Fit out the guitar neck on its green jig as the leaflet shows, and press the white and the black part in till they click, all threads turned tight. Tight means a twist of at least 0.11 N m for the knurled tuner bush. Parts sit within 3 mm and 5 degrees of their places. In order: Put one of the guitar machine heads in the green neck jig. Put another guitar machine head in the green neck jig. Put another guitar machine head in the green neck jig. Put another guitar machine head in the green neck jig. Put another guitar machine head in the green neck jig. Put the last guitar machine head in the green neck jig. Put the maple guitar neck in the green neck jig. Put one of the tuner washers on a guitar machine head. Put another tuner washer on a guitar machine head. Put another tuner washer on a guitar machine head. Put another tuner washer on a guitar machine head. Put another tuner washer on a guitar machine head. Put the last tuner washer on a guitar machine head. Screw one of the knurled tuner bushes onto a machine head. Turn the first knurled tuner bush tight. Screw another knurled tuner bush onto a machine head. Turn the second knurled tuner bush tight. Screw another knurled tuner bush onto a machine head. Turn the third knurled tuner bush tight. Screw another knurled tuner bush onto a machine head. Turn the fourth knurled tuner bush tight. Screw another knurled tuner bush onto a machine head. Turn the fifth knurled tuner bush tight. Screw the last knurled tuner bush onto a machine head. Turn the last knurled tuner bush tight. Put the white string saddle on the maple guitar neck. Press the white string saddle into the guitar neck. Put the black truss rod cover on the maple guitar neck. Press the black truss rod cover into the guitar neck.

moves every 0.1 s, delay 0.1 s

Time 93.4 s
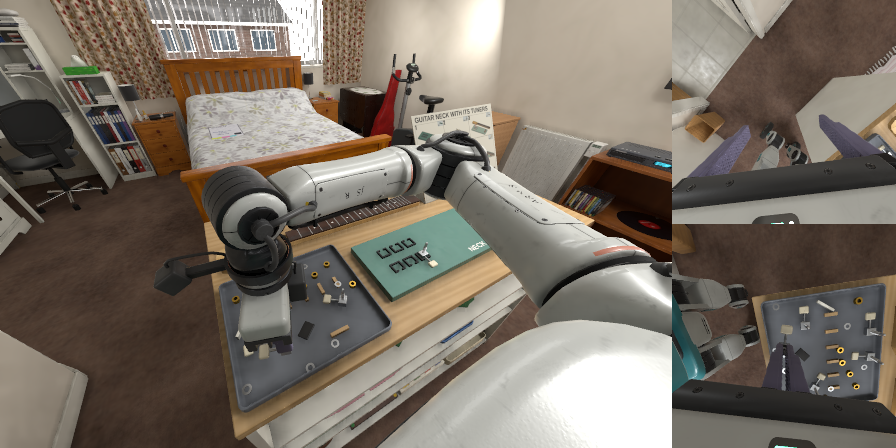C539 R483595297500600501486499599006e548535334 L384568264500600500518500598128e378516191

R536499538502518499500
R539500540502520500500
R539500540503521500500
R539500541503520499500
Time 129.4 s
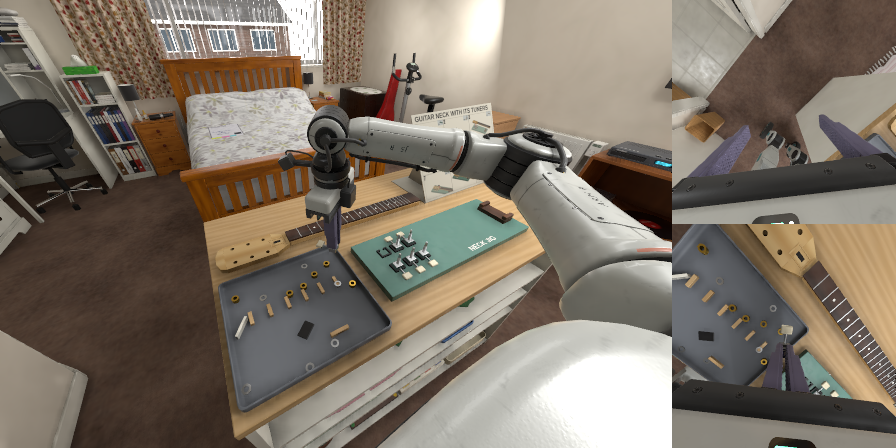C539 R507594353502600509551491585006e578537330 L384567264501600500518500598128e378515191

R554500512503532502500e546499482
R553501513503531502500e542498480
R544505511503526502500e534500482
R533510508502519501500
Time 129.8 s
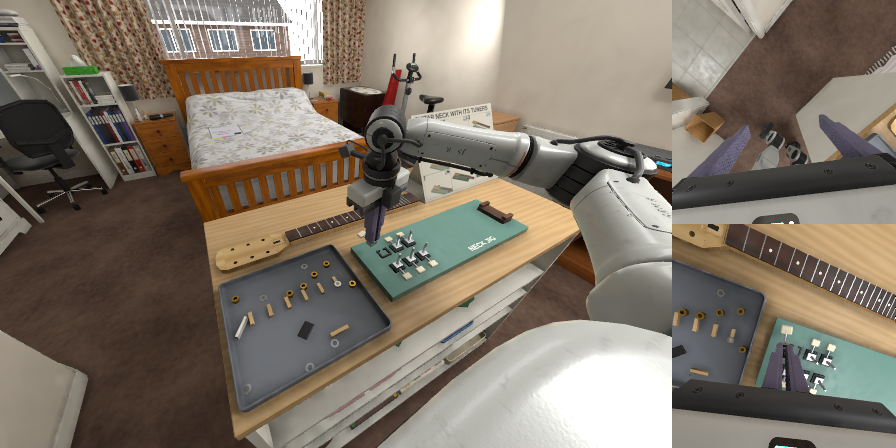C539 R529595358503599512584491554006e596537322 L384567264500600500518500598128e378515191

R518513504501511500500
R507513502
R501508501
R499503500
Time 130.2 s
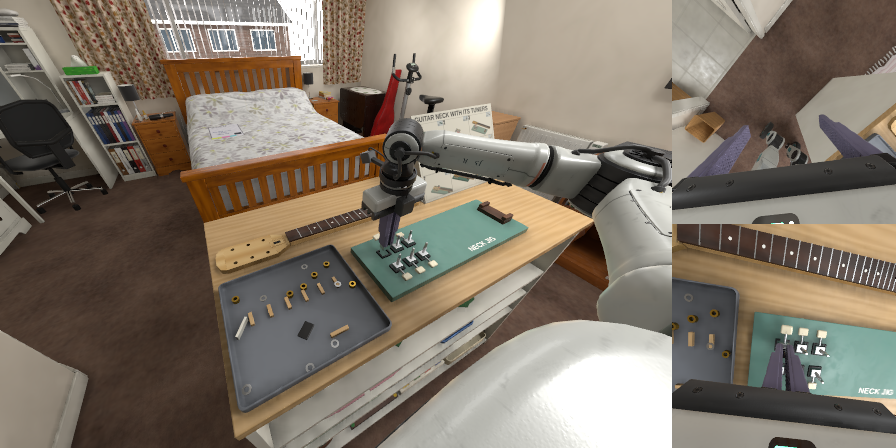C539 R534600359504599513589490545006e599538320 L384568264500600500518500598128e378515191

hold
hold
R500502499
R501505499
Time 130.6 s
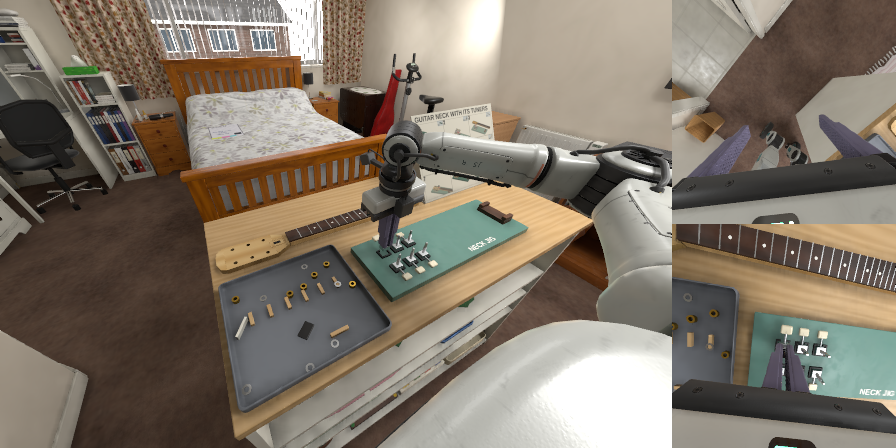C539 R533601358504599513588490546006e599538320 L384568264500600500518500598128e378515191

R501506500
R500505500
R500504500
R500503500
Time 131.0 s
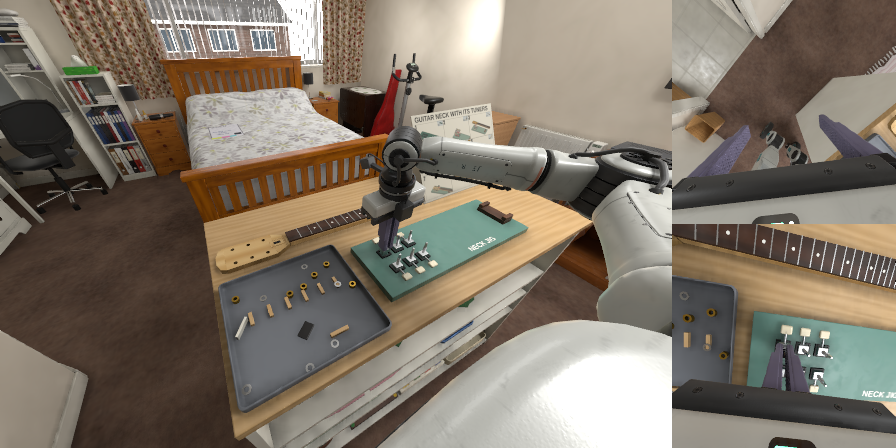C539 R534603358504599513588490546006e600539319 L384568264500600500518500598128e378515191

R500502499
R499501498
hold
R499501498498499501500
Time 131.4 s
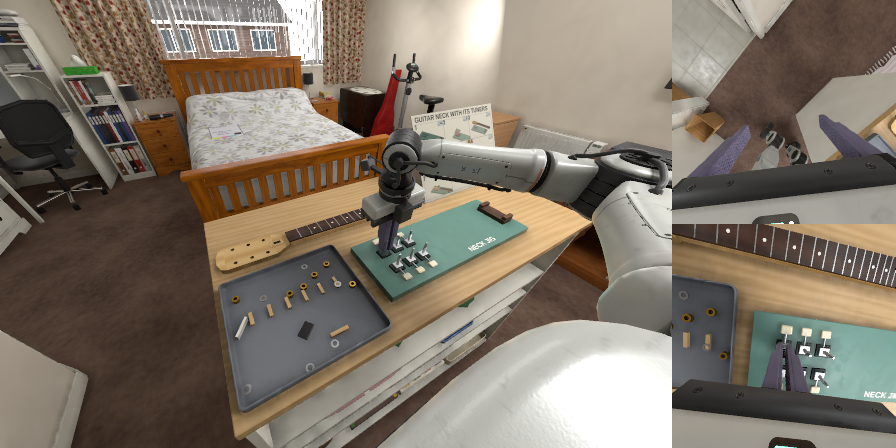C539 R533604358504599513588490546006e600539319 L384568264500600500518500598128e378515191

R500501499496499502500
R500501500495500502500
R500502500494500502500
R500503501494500502500
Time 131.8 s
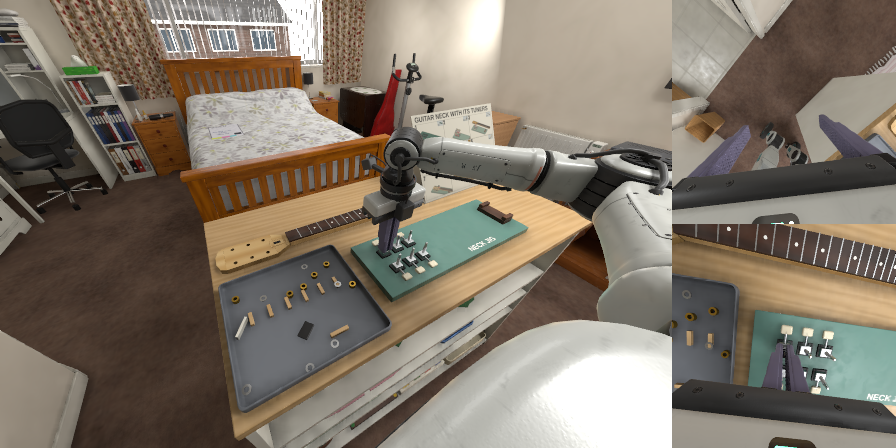C539 R534604358501600506588496546006e600539320 L384568264500600500518500598128e378515191

R500503501495500501500
R500502501497500501500
hold
R501500501499500500500
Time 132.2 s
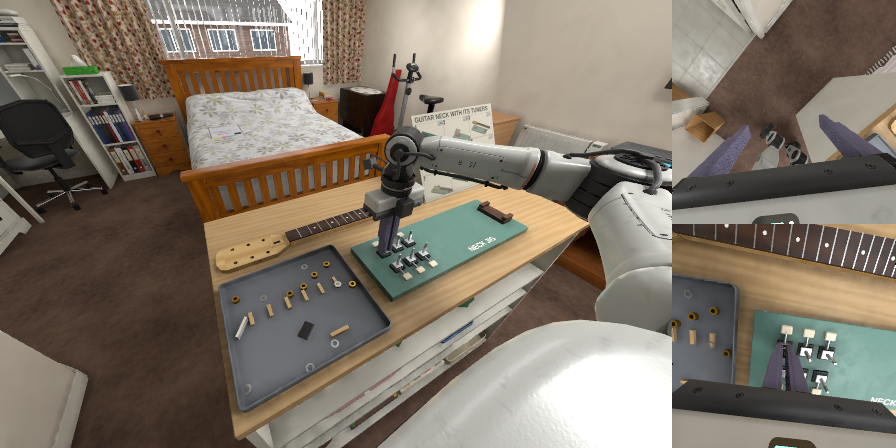C539 R534605358499600501588500547006e599540320 L384568264500600500518500598128e378515191

hold
R500500500
hold
hold
R500500500500500500524
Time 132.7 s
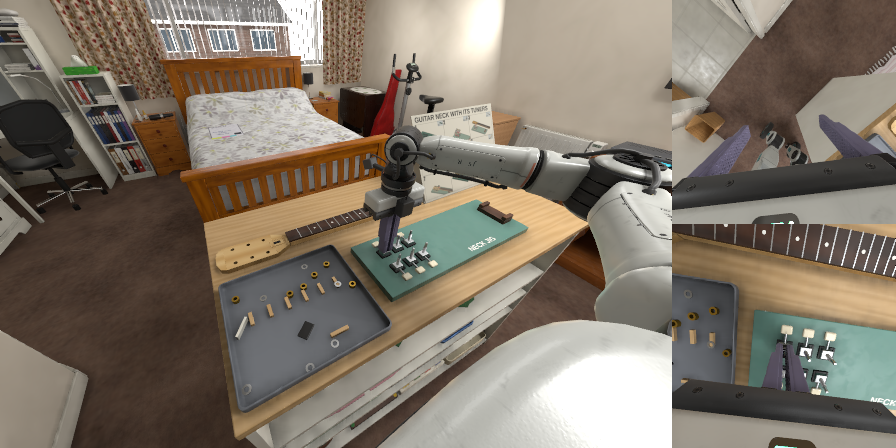C539 R534605358500600500588500547006e599540320 L384568264500600500518500598128e378515191

hold
hold
hold
hold
hold
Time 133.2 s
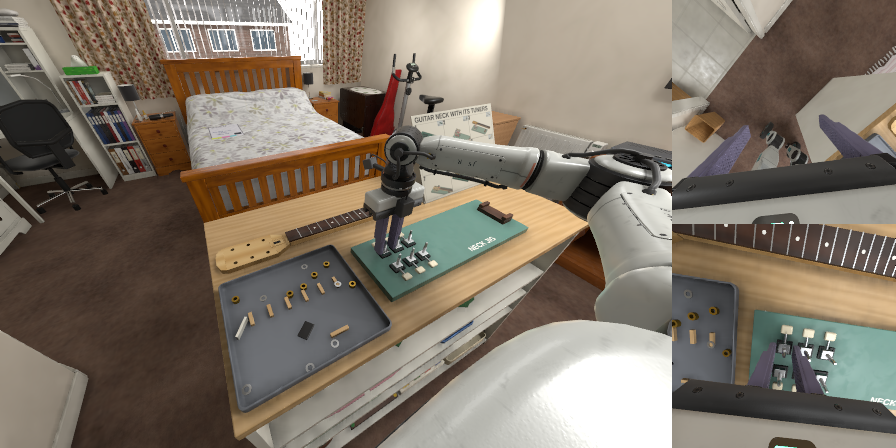C539 R534605358500600500588500547030e599540320 L384568264500600500518500598128e378515191

R500496500
R500489500
R499480502500502500500
R496473504500505500500
R488475511500515500500
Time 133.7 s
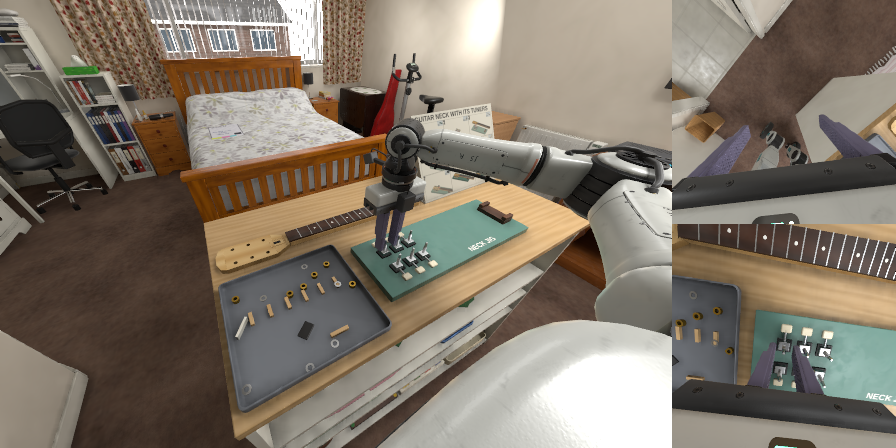C539 R533599359500600500590500544030e597538321 L384568264500600500518500598128e378515191

R477487522500531500500
R468497532500543500500e461495520 Le500501500
R463500537500549500500
R461499538501552500540
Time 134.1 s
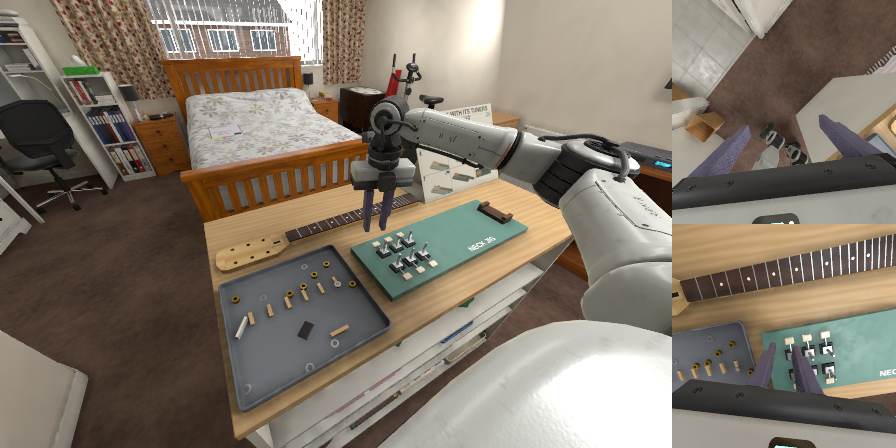C539 R523593370500600500600500496030e582536329 L384567264500600500518500598128e378515191

R460500538501553500540
R462500537501551500540
R465500535501548500540
R473500527501537500540
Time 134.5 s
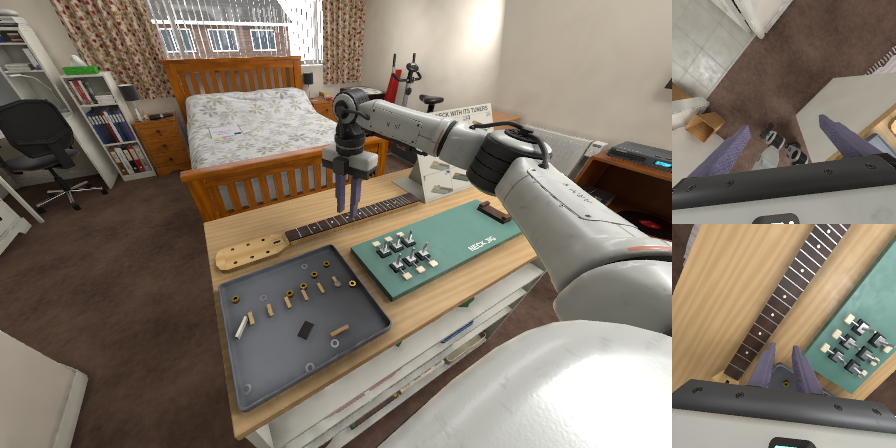C539 R506593386500600499568500427035e556535334 L384567264500600500518500598128e378515191

R485501516501522500531
R494501508502510500500
hold
hold
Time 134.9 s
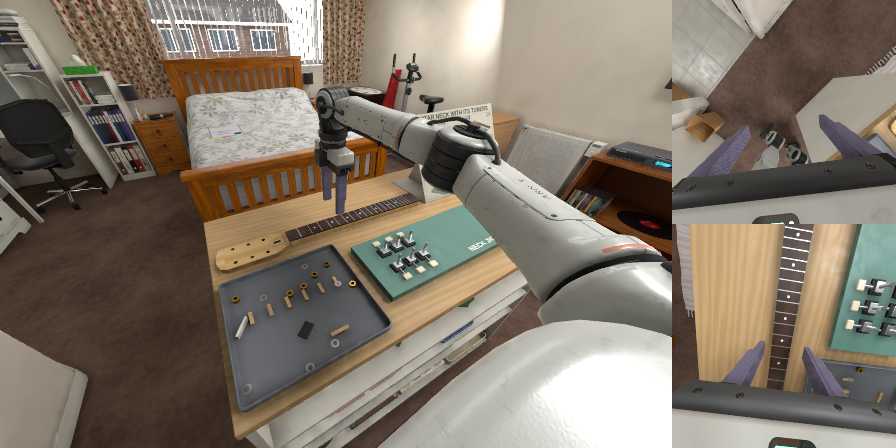C539 R500593392500600500544500410072e547534334 L384567264500600500518500598128e378515191

hold
hold
hold
hold
R500504501
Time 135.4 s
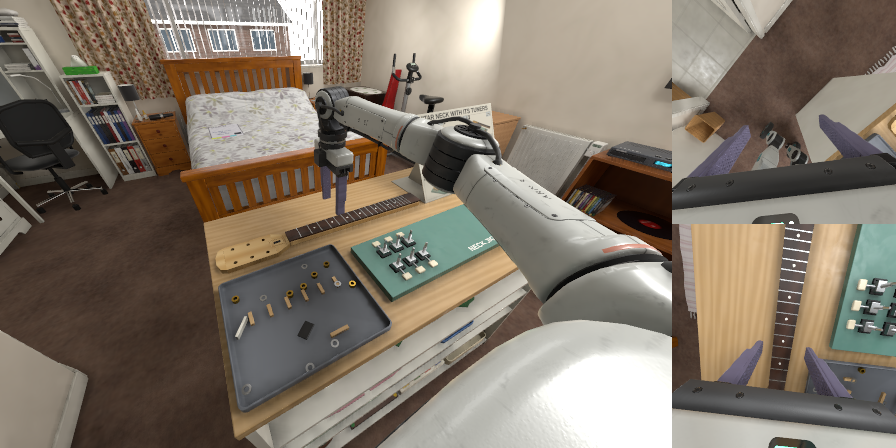C539 R500593392500600501544501410077e548534334 L384567264500600500518500598128e378515191

R500510502499500500500
R499519502
R499527501
R500531500
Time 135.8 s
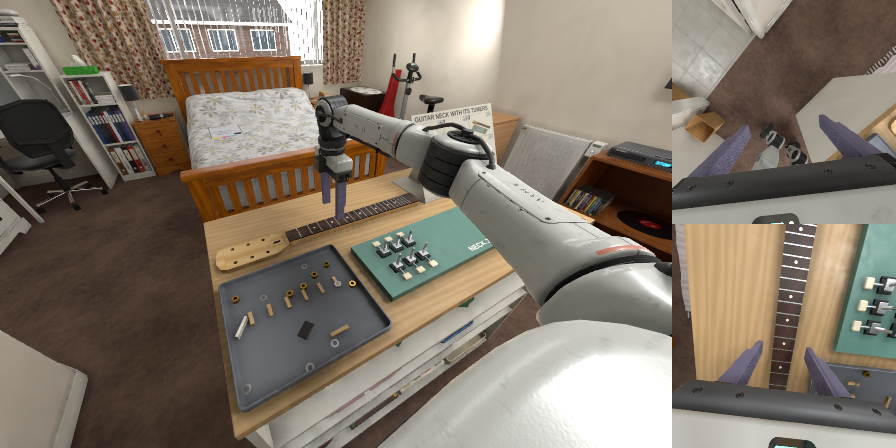C539 R500601392500600500544500410077e546538334 L384567264500600500518500598128e378515191

R501531500
R500527501
R500520501
R500511500
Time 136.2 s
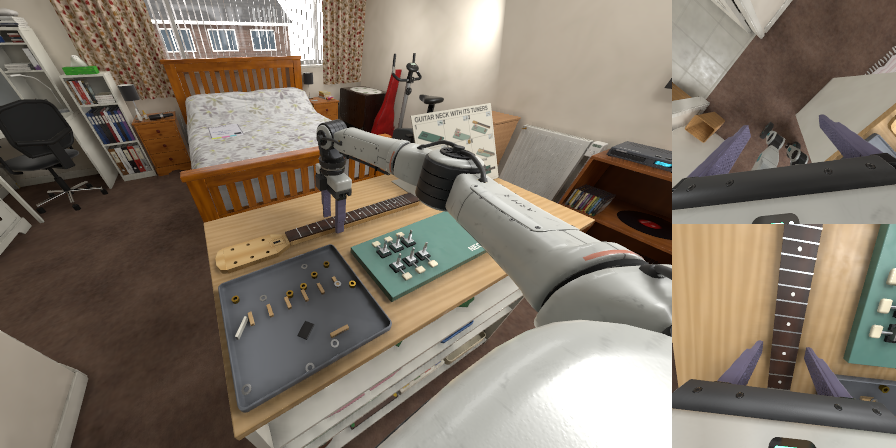C539 R500613392500600500544500410077e546543333 L384567264500600500518500598128e378515191

R500504500500499500460
R500501500500499500460
R500501500500500500460
hold
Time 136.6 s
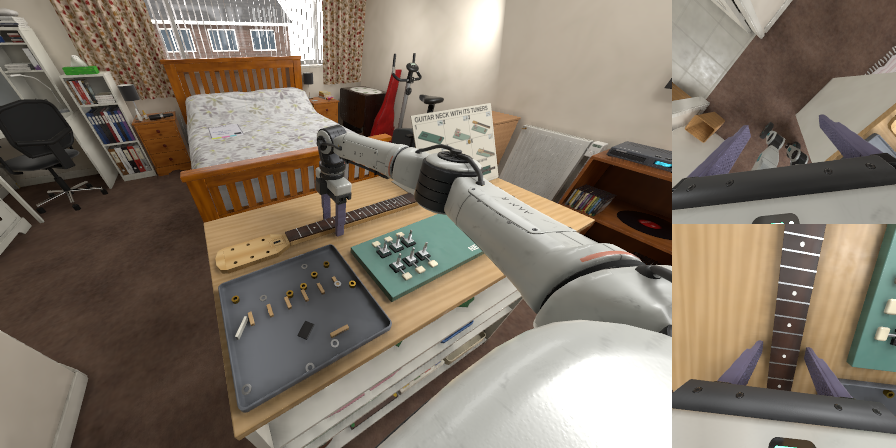C539 R500614393500600500545500411063e546544333 L384567264500600500518500598128e378515191

R500500500500500500460
R500500500500500500460
R500500500500500500490
R500500500500500500490
R500500500500500500490
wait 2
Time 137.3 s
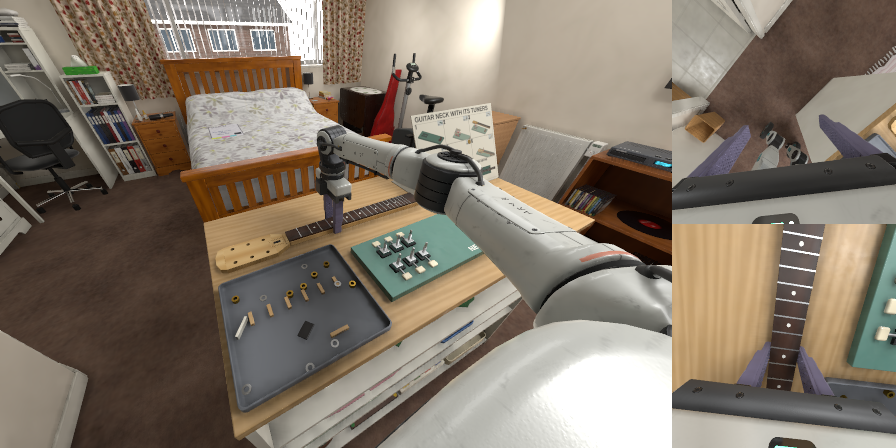C539 R500614393500600500545500411047e546544333 L384567264500600500518500598128e378515191

hold
R500495500
R500489500
R500476500
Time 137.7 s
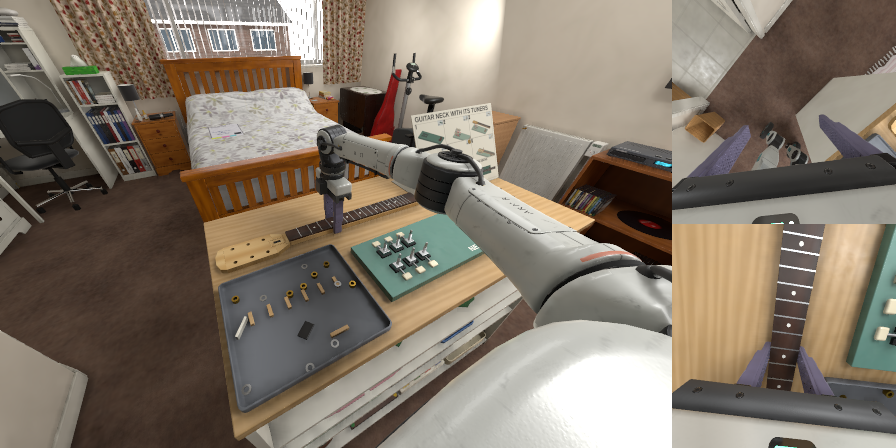C539 R500612392500600499545499411047e546543333 L384567264500600499518500598128e378515191

R500466500
R499460500
R500461499
R501467498
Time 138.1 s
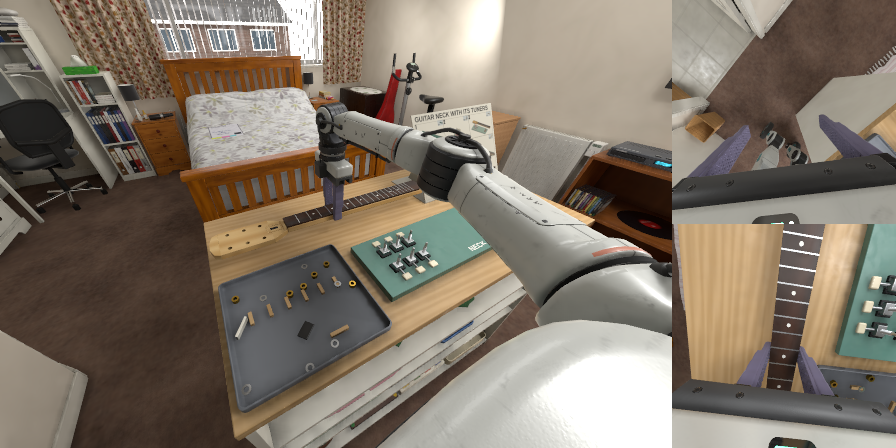C539 R500597392500600500545500411047e546536333 L384567264500600500518500598128e378515191

R503474495
R507484486
R513493475
R518498466
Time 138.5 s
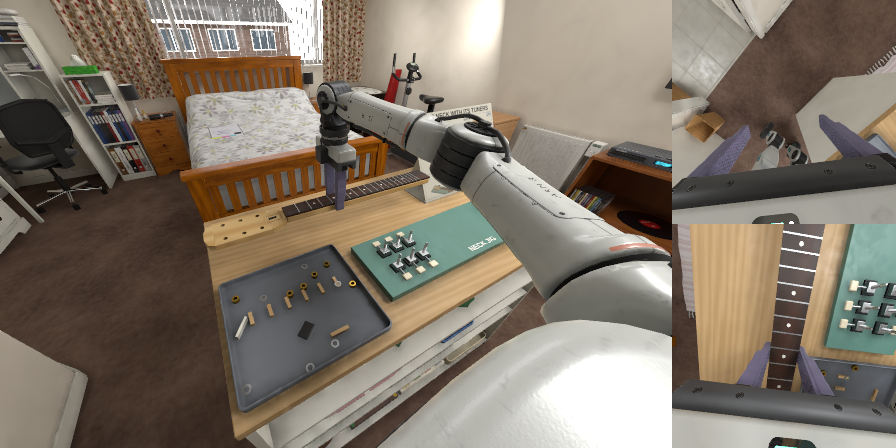C539 R503590386500600500544500410047e556534334 L384567264500600500518500598128e378515191

R521499460
R522499458499499500500
R522499458
R523499459
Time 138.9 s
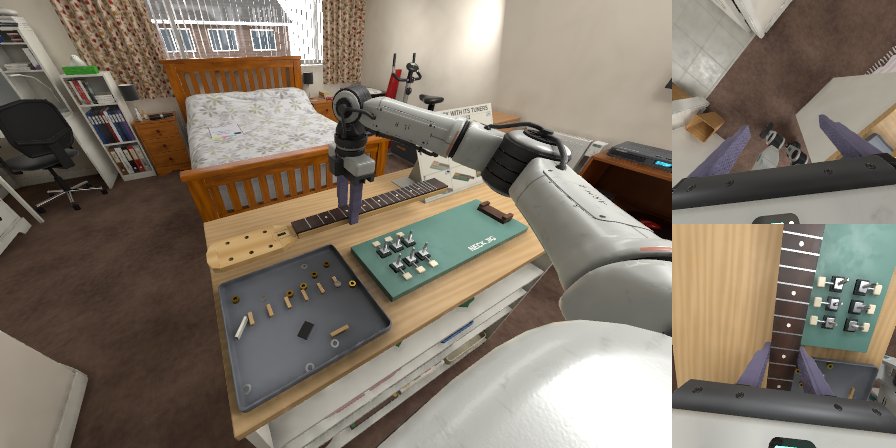C539 R512590369500600501545501411047e576536331 L384567264501600500518500598128e378515191

R526499461499499500500e537498487
R534498467
R543498474
R549499486
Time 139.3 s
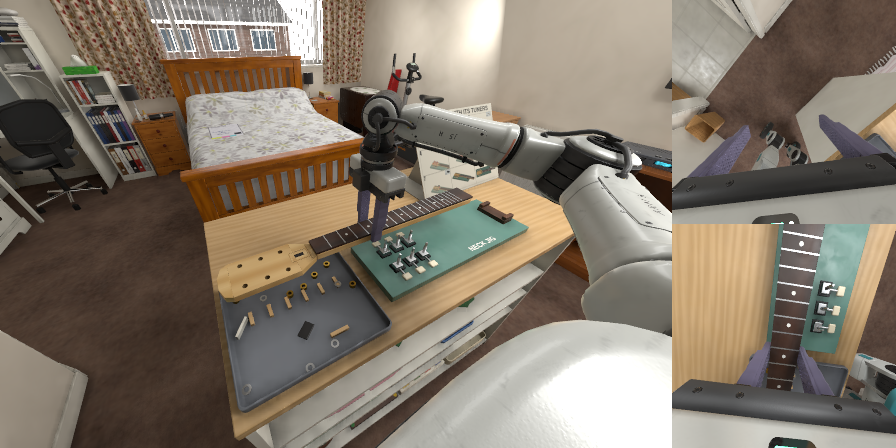C539 R527590355500600501546501411047e594536323 L384567264501600500518500598128e378515191

R551499499
R548499511
R544499519
R543499522
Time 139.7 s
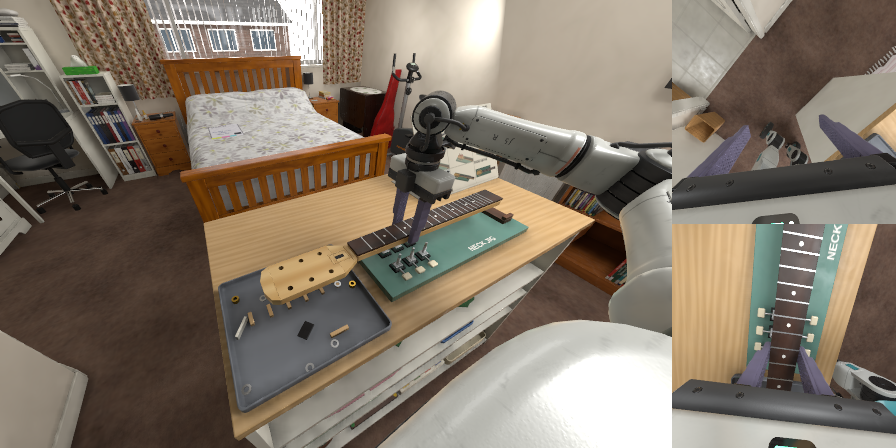C539 R548590358499600500546500411047e607537314 L384567264500600500518500598128e378515191

R543499522
R542498522
R542498523
R542498523
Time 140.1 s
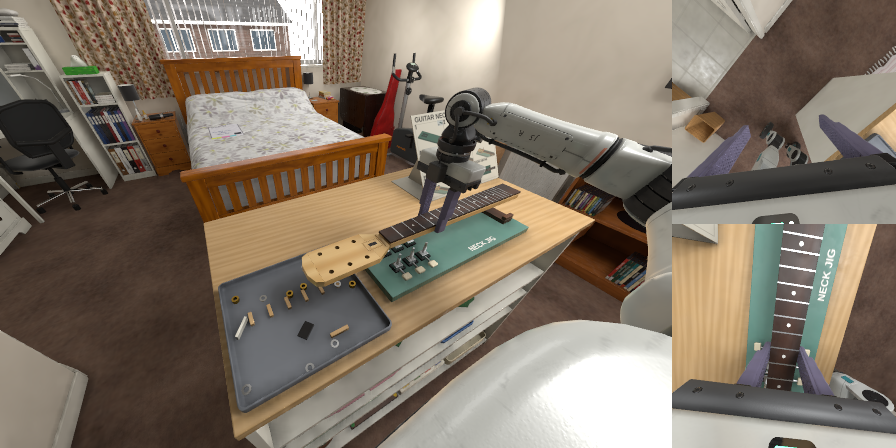C539 R566590368499600499546500411047e611537309 L384567264500600500518500598128e378515191

R542499522
R542499522
R543498523
R542499523
